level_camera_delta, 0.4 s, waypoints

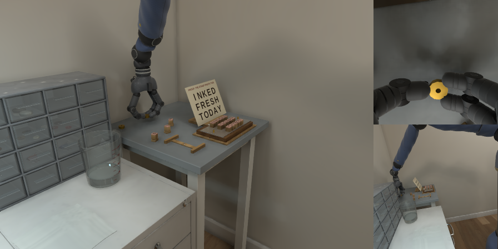R -173 383 1076, 0 100 1, 77 -1 64, 13, tips 0 -18 158, 15 17 159, -15 17 160. Base. Camera 409, 0 36 93, 100 1 0

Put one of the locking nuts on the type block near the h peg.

R561479400500542500487t500503499i500496499m500496499 B500500500
